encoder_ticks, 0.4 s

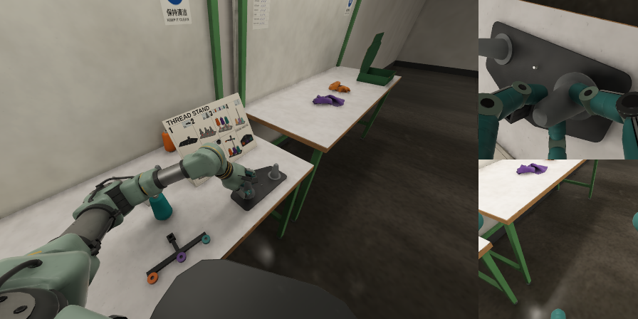R joints 52 108 -47 133 -145 40 -7, 461 -472 356, 94 -3 -34, -20 -86 -47, 142, tips 0 -82 147, 71 41 147, -71 41 147. L joints 52 38 -56 112 81 -87 102, 543 102 79, 41 -41 -81, -90 -33 -29, 27, tips 0 20 146, 16 -11 145, -21 -13 147. Torso joints 306. Base. Head 15 40. Camera 106 20 590, 73 20 -65, 26 -97 0
2645,3281,1515,3560,399,2505,1972,142,0,-82,147,71,41,147,-71,41,147,2645,2485,1410,3326,2968,1062,3206,27,0,20,146,16,-11,145,-21,-13,147,306,0,0,2048,2217,2507

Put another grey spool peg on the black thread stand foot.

2645,3281,1515,3560,399,2505,1972,142,0,-82,147,71,41,147,-71,41,147,2639,2487,1411,3326,2963,1068,3201,12,0,5,139,5,-4,140,-2,3,135,306,0,0,2048,2217,2507
